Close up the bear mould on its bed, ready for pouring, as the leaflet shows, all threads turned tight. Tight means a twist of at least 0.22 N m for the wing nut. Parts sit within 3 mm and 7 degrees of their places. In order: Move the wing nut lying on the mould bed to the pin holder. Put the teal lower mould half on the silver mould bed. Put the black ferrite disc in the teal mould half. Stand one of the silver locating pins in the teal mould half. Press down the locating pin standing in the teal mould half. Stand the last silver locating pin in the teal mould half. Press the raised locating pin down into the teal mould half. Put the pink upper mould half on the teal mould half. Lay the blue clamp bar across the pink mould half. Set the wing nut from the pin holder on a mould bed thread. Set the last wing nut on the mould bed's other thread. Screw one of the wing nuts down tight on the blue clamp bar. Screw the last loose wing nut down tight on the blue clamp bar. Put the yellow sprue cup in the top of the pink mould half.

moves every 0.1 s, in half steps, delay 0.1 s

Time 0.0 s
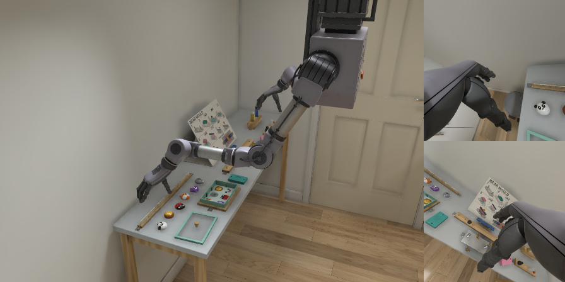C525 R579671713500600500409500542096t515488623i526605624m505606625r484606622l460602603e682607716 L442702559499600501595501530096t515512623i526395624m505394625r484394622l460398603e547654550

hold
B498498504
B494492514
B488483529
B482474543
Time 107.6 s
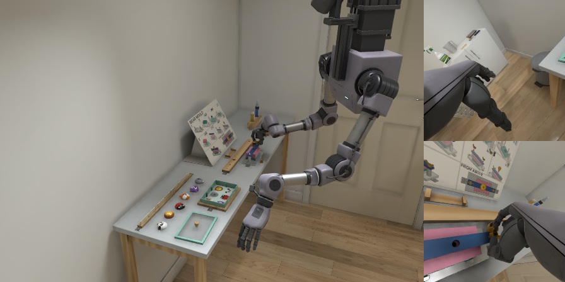C525 R570742753499600507458493590004t515531608i522556609m505545563r488543556l472540551e663688727 L535729523498600500565501576096t515512623i526395624m505394625r484394622l460398603e629682571

hold
Rt501505499i500495498
Rt500502499i500498499
Rt500499500i500501500
hold
Rt500499500i500501500
Rt500499500i500501500
Rt500497500i500503500
Rt501492501i501509499m500499503r500499503l500499502
Rt501493500i501510500m500499506r500498506l500499504
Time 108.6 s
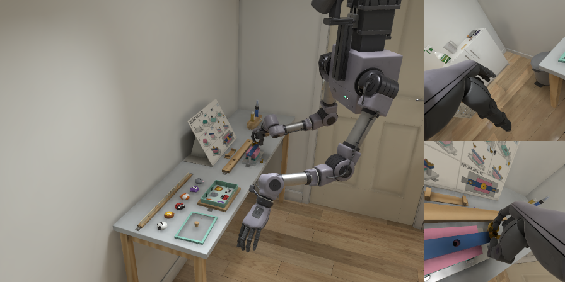C525 R570742753499600507458493591008t514529608i522559610m505545563r488543556l472540551e663688727 L535729523498600500565501576096t515512623i526395624m505394625r484394622l460398603e629682571

Rt501496500m500500507r500497507l500499504
Rt500501500m500500506r500498506l500499505
Rm500500506r500499504l500499504
Rr500500503l500499504
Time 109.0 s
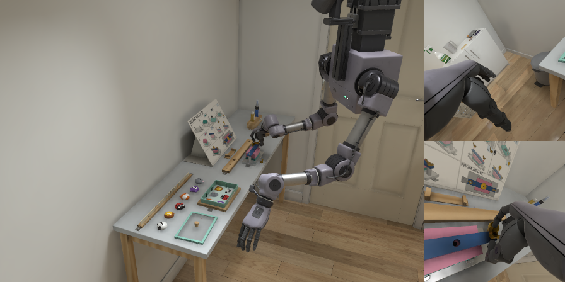C525 R570743753499600507458493591018t515523608i523569610m505544570r489540563l473538556e663688727 L535729523498600500565501576096t515512623i526395624m505394625r484394622l460398603e629682571

hold
hold
R500490500
R501478498
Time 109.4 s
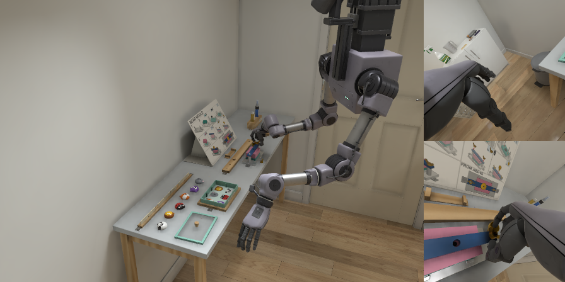C525 R570743753499600507458493591017t515524608i523569610m505544574r489540566l473538559e663688727 L535729523498600500565501576096t515512623i526395624m505394625r484394622l460398603e629682571

R502470494501508506500
R503470487501518511500
R505478471501532518500
R508486458500546526500
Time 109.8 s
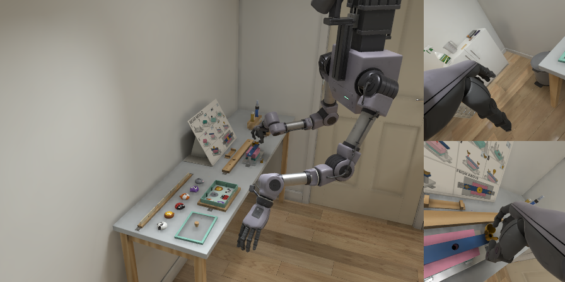C525 R570737751495600507464491593017t515524609i523569610m505544574r489540566l473538560e664688726 L535729523498600500565501576096t515512623i526395624m505394625r484394622l460398603e629682571

R510494449496554525500
R510500449492558519500
R508504451490558513500
R508510448487558510500
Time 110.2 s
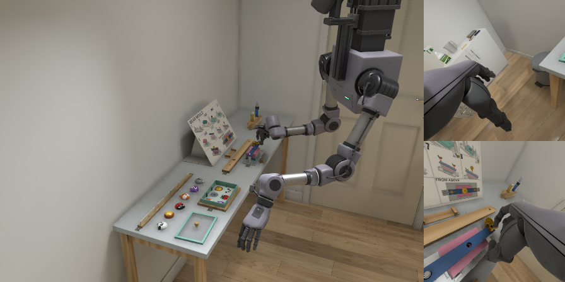C525 R572735742481598510504491600017t515524609i523569610m505544574r489540566l473538560e662692710 L535729523498600500565501576096t515512623i526395624m505394625r484394622l460398603e629682571

R506516447488558506500
R506522447489558501500
R504532450493554499500
R505540455497548498500
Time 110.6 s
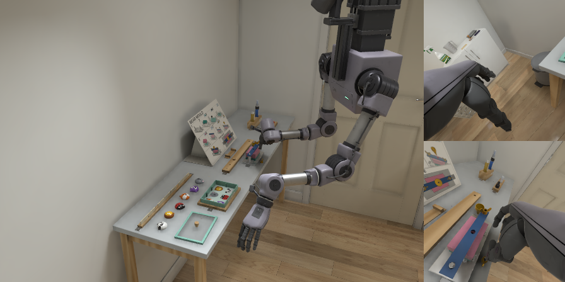C525 R573738730480598510546500589017t515524609i523569610m505544574r489540566l473538560e652693698 L535729523498600500565501576096t515512623i526395624m505394625r484394622l460398603e629682571

R503538470500534497500
R502530484501518498500
hold
R501504498
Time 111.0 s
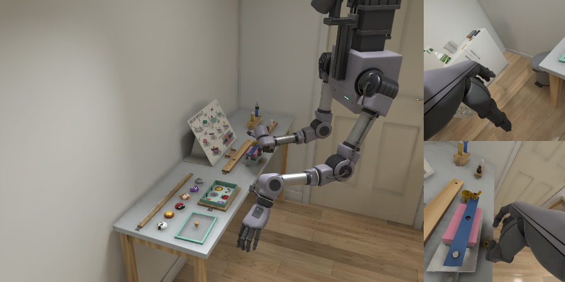C525 R574746723484598514568500573017t515524609i523569610m505544574r489540566l473538560e644692693 L535729523498600500565501576096t515512623i526395624m505394625r484394622l460398603e629682571

R500500500498500499500
hold
hold
R500510500t500498500i500502500
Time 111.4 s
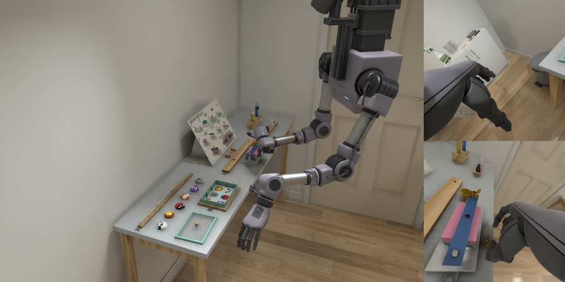C525 R574746723485598514568500573017t515524609i523569610m505544574r489540566l473538560e644692693 L535729523498600500565501576096t515512623i526395624m505394625r484394622l460398603e629682571

R500520500500502500500t500494500i500505500
R498524499t500492500i501507500
R497524498500502503500
R497522498
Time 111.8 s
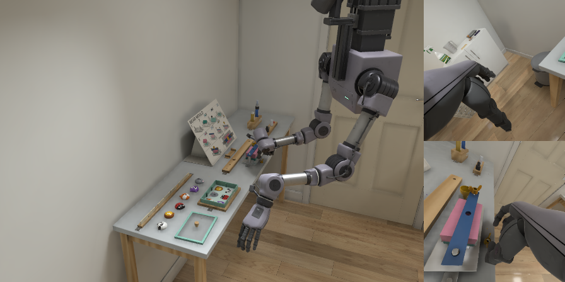C525 R574750723485598514569500572024t515519608i523573610m505544574r489540566l473538560e643692693 L535729523498600500565501576096t515512623i526395624m505394625r484394622l460398603e629682571

R498522499
R500520500
R500520500
R500518500
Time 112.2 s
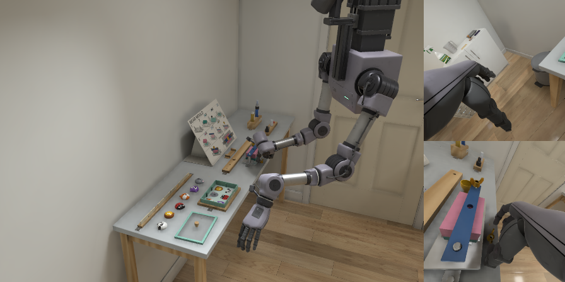C525 R574755722484598514569501572029t515516609i524576610m505544574r489540566l473538560e642692693 L535729523498600500565501576096t515512623i526395624m505394625r484394622l460398603e629682571

R499514502
R500508500
R500504500
hold
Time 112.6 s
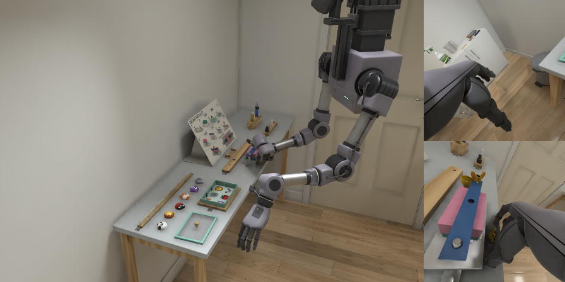C525 R574758723484598514569501572029t515516609i524576610m505544574r489540566l473538560e642692693 L535729523498600500565501576096t515512623i526395624m505394625r484394622l460398603e629682571

hold
Rt500504500i500498500
Rt500507500i499495500
hold
Ri499495500
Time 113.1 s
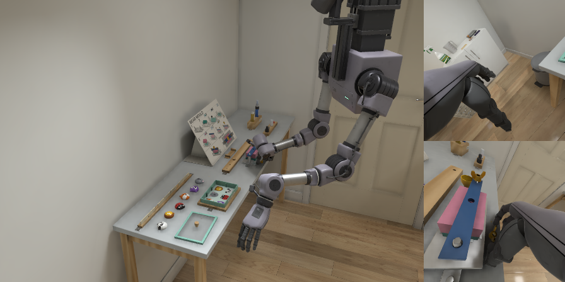C525 R573758723484598514569501572025t515519609i523574610m505544574r489540566l473538560e642692693 L535729523498600500565501576096t515512623i526395624m505394625r484394622l460398603e629682571

Ri499495500
Rt501498499i500498499
Rt501501499i500497498m500500498r500500498l500500498
Rt501503499i500497498m500500497r500500497
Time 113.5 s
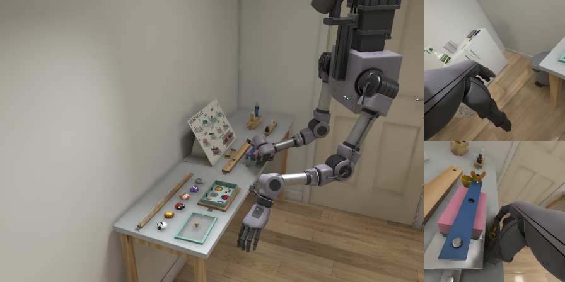C525 R573758723484598514569501572021t515521608i523570610m505544574r489540566l473538560e642692693 L535729523498600500565501576096t515512623i526395624m505394625r484394622l460398603e629682571

Rt500505499i500496499m500500497l500500497
Rt500506499i500496499m500500497r500500497
Ri500495499m500500497r500500497l500500498
Rm500500497l500500498
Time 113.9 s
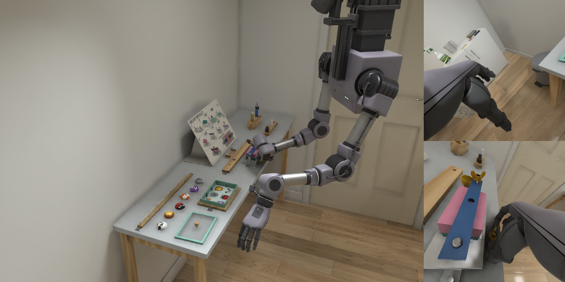C525 R574758723484598514569501572019t515522608i523569609m505544570r489540562l473538556e642692693 L535729523498600500565501576096t515512623i526395624m505394625r484394622l460398603e629682571

Rm500500497r500500497l500500498
R500498500m500500497l500500498
R500488500
R500476500m500500497r500501498l500501498
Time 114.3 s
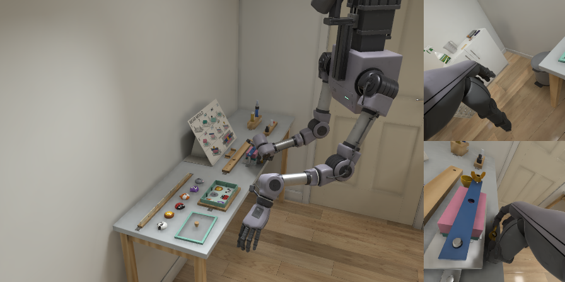C525 R574758723484598514569501572019t515523608i523569609m505544566r489540559l473538554e642692693 L535729523498600500565501576096t515512623i526395624m505394625r484394622l460398603e629682571

R500464500500496500500
R496456499498488499500
R488448499500468497500m500501498r500501499l500501499
R481446498500450497500
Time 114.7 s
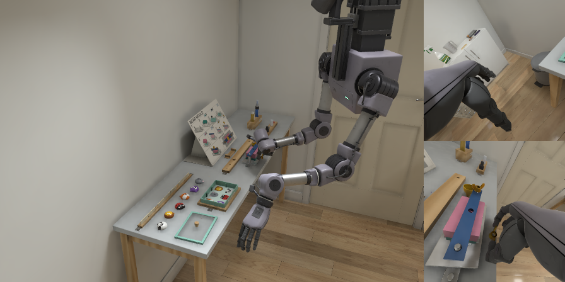C525 R573749722484598512564501577019t515523608i523569609m505544564r488541557l473538552e644692693 L535729523499600500565501576096t515512623i526395624m505394625r484394622l460398603e629682571

R478456498500440497500
R474464500501434498500r500501499l500501499
R473474499501434498500
R474480497501434498500
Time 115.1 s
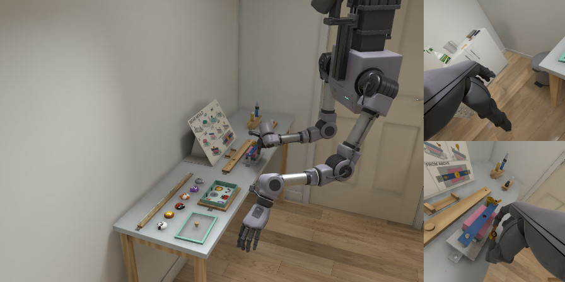C525 R568740722482598504523500597019t515523608i523569609m505545562r488542556l472540551e651692692 L535729523499600500565501576096t515512623i526395624m505394625r484394622l460398603e629682571

R474484497501434498500
R473486499501434498500
R473490499501436498500
R473492499501434498500
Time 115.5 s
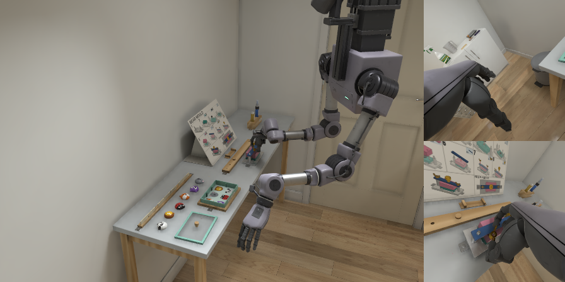C525 R562736721484599496474499597019t515523608i523569609m505545562r488543556l472540551e657692695 L535729523499600500565501576096t515512623i526395624m505394625r484394622l460398603e629682571

R474494497503434500500
R476496499503434500500
R478498498501438498500
R483502499501444498500
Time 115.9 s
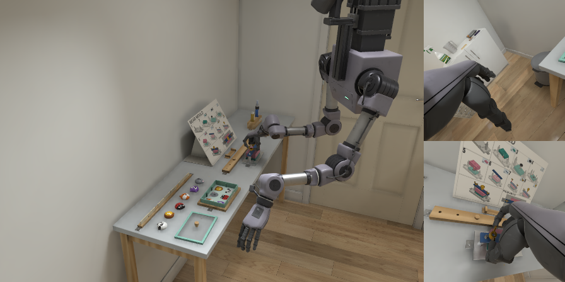C525 R556735720488599491431498572019t515523608i523569610m505545562r488543556l472540551e661692703 L535729523499600500565501576096t515512623i526395624m505394625r484394622l460398603e629682571

R490514500500468500500
R498524499
R501518498500498500500
hold
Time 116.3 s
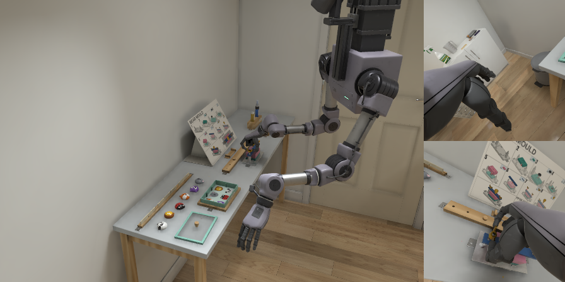C525 R555739720491599490418498557019t515523608i523569610m505545562r488543556l472540551e661692710 L535729523498600500565501576096t515512623i526395624m505394625r484394622l460398603e629682571

hold
hold
R500506500499500504500
R500510500498500506500
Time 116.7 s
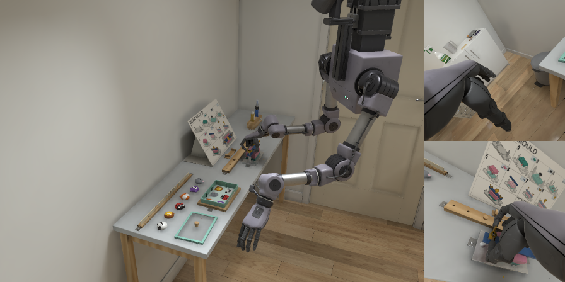C525 R555739720490599490418498557019t515523608i523569609m505545562r488543556l472540551e661692710 L535729523498600500565501576096t515512623i526395624m505394625r484394622l460398603e629682571

R500512500499500504500
R500510500
hold
R499504502
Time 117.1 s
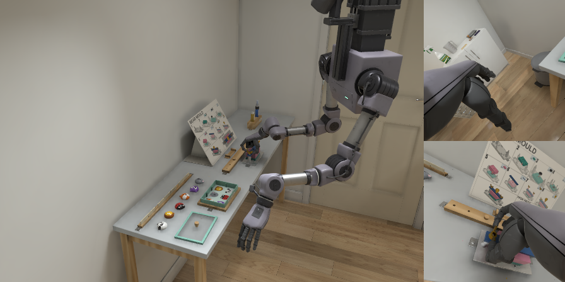C525 R555741720487599489418496557019t515522608i523569609m505545562r488543556l472540551e663691710 L535729523498600500565501576096t515512623i526395624m505394625r484394622l460398603e629682571

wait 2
Rt501503499i500497499
Rt500501500i500499500
Rt500499500i500501500
hold
Rt500499500i500501500
Rt500499500i500501500
Rt500496500i500503500
Rt500494500i500506500m500499503r500499503l500499502
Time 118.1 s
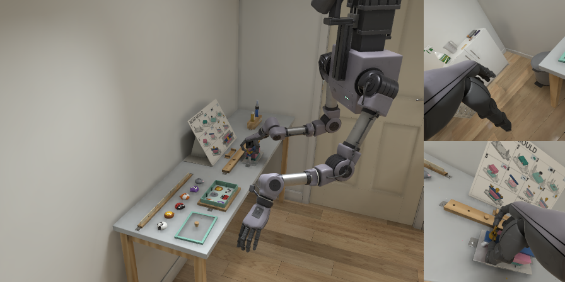C525 R555741720487599489418496557022t515521608i523571609m505545562r488543556l472540551e663691710 L535729523498600500565501576096t515512623i526395624m505394625r484394622l460398603e629682571

Rm500498507r500499505l501498505
Rt500498500m500499508r500499505l501498506
Rt501500500m500499507r500499506l500499505
Rm500500505r500499505l500500504
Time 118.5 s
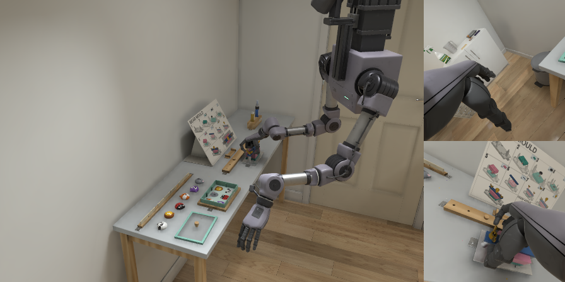C525 R554741720488599489418496557029t515515608i524576610m505543568r488542560l473538555e663691710 L535729523498600500565501576096t515512623i526395624m505394625r484394622l460398603e629682571

Rm500500504r500499504
hold
Rr500499501
R500498500
R500488500r500500501
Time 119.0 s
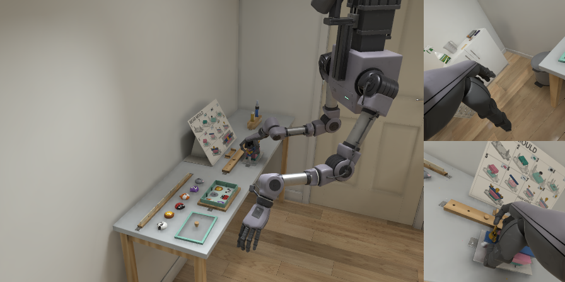C525 R554741720488599489418496557029t516516608i524576610m505543574r489540565l473538559e663691710 L535729523498600500565501576096t515512623i526395624m505394625r484394622l460398603e629682571

R501476498
R500460500
R500452500
R500456500
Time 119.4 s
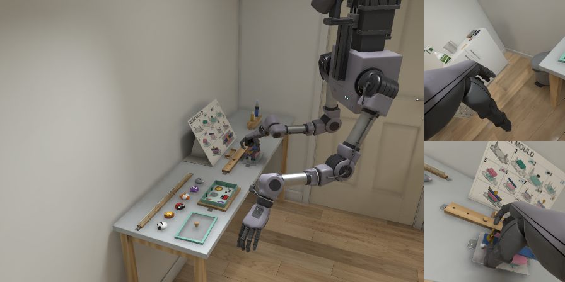C525 R555736720487599489418496557029t516516608i524576610m505543574r489540566l473538559e663691711 L535729523498600500565501576096t515512623i526395624m505394625r484394622l460398603e629682571

R500468500
R500480500
hold
hold
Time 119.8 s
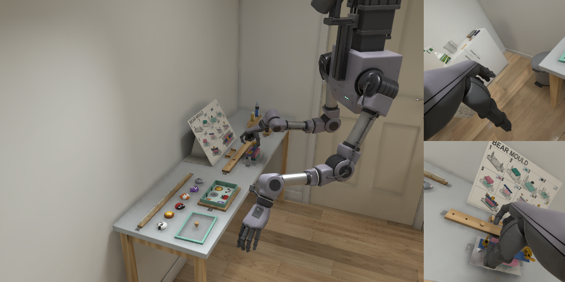C525 R555729720487599489418496557029t516516608i524576610m505543574r489540566l473538559e662691711 L535729523498600500565501576096t515512623i526395624m505394625r484394622l460398603e629682571

hold
Rt504503502i500503502m500500501
Rt525517504i502518506m500499515r500499506l500499502
Rt545539497i504541504m500529545r500506531l501499514
Rt547558481i505553492m500581544r497547553l496522540
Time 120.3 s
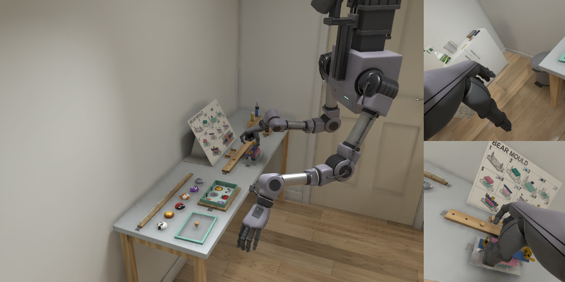C525 R555729720487599489418496557027t523520611i524581612m505542578r489540567l473538560e662691711 L535729523498600500565501576096t515512623i526395624m505394625r484394622l460398603e629682571

Rt523567466i505546483m500602515r492598529l487566537
Rt497553468i502522488m500579488r492592505l483582511
Ri501509492m500536481r495556483l487563487
Rt490510495i500498502m500508494r499514491
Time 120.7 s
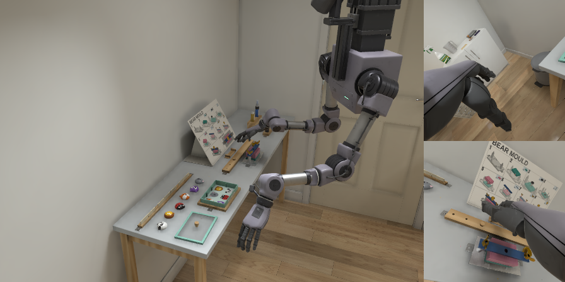C525 R555729720488599489418496557033t569590582i530638602m505639614r482624614l462594603e662691711 L535729523498600500565501576096t515512623i526395624m505394625r484394622l460398603e629682571

Rt496494505i497478517m500481511r501495504l499505496
Rt494479512i494446528m500433516r504457516l504484511
Rt483466511i492420521m500403484r508414497l513440512
Rt471456503i493429506m500420458r507414461l516421482
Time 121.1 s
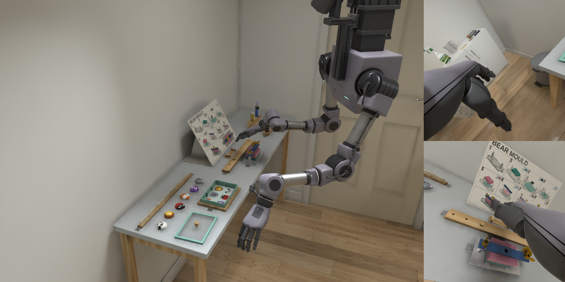C525 R555729720487599489418496557011t557594582i527618618m505623621r482626613l457616591e662691711 L535729523498600500565501576096t515512623i526395624m505394625r484394622l460398603e629682571

Rt469462494i496458497m500461456r504447450l512439460
Rt480477494
Rt489489495i500497499m500498493l500497482
Rt495499496m500500495r500500494l500500495
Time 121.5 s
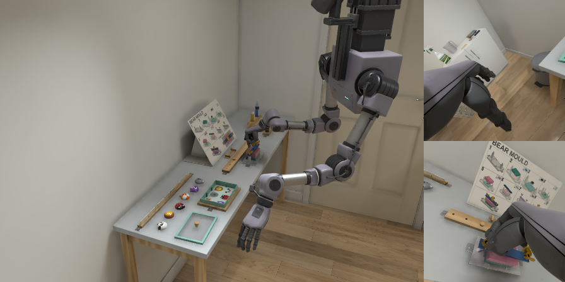C525 R555729720488599489418496557000t528547585i521549625m505544580r489540573l473538565e662691711 L535729523498600500565501576096t515512623i526395624m505394625r484394622l460398603e629682571

R498502499503500502500t498498499l500500498
R498504493511500509500t499499498
R497510488520502516500m500500499
R496514482534504524500
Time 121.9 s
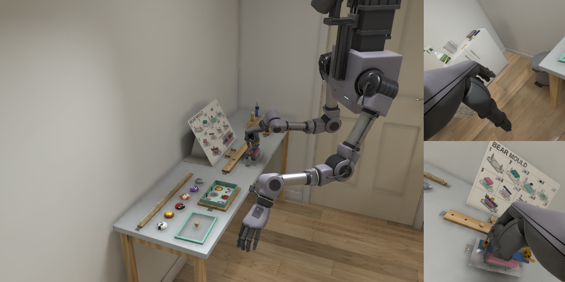C525 R554729720485599493418491556000t522545582i520547625m505544575r489540567l473538560e663692709 L535729524498600500565501576096t515512623i526395624m505394625r484394622l460398603e629682571

R495518481534504524500
R495522483520500516500
R498522493510500510500
R501522498
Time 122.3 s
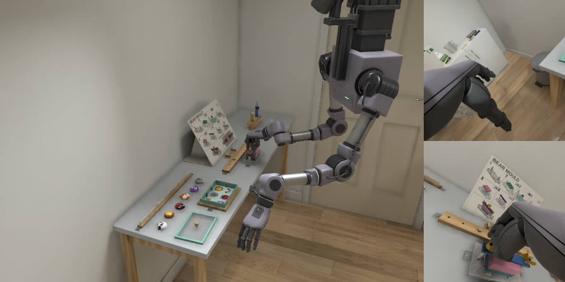C525 R553733717471595514422468554000t521544580i520547625m505544574r489540567l473538560e667691698 L535729523499600500565501576096t515512623i526395624m505394625r484394622l460398603e629682571

R501524498
R500522500
R495518509
R490512523
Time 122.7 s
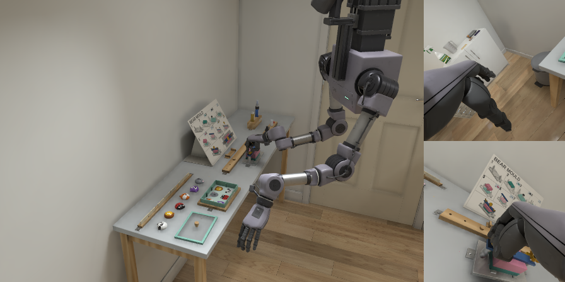C525 R553737717469594515423466554000t521544580i520547625m505544574r489540567l473538560e667691699 L535729523498600500565501576096t515512623i526395624m505394625r484394622l460398603e629682571

R494504531
R506500528
R521502522i500498499
R532504518501500498500
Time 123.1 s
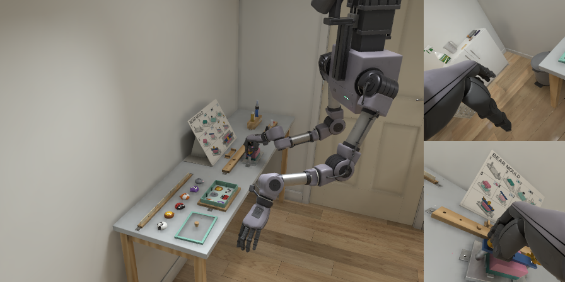C525 R552739722468594515423466554000t522545580i520547624m505544574r489540567l473538560e666691704 L535729523498600500565501576096t515512623i526395624m505394625r484394622l460398603e629682571

R537502511i500498499
R535502497
R530502488i500496499
R522502479
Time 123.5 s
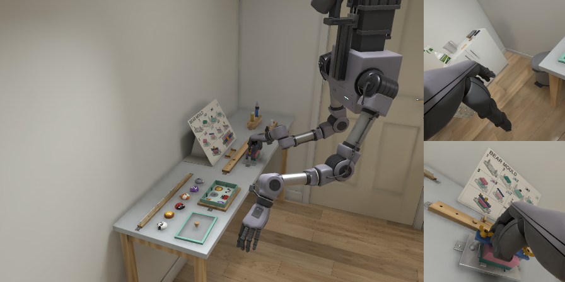C525 R558739724469594515423466553000t521545580i521550625m505544574r489540567l473538560e672690706 L535729523498600500565501576096t515512623i526395624m505394625r484394622l460398603e629682571

R508502473
R494502472
R481500475i500496498
R472500481
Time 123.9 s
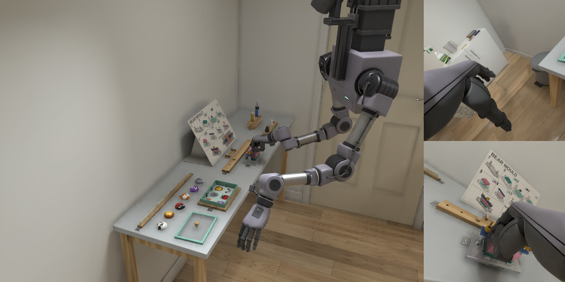C525 R560739719469594515423466553000t521544580i520547625m505544574r489540567l473538560e674690702 L535730524499600500565501576096t515512623i526395624m505394625r484394622l460398603e629682571

R467500490
R464500500i500500501
R469500511
R478498518i500503502
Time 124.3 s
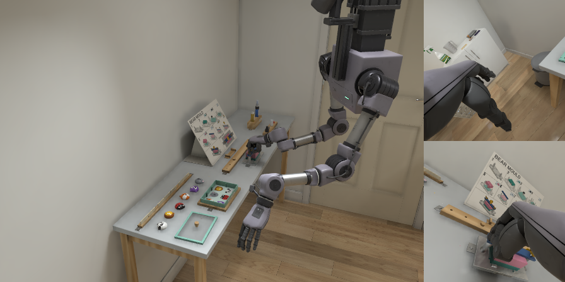C525 R554740717469594515423466553000t521544580i520541621m505544574r489540567l473538560e668691700 L535729523499600500565501576096t515512623i526395624m505394625r484394622l460398603e629682571

R493500525i500504502
R506500528i500505502
R519500525i500506502
R531502522t499500500
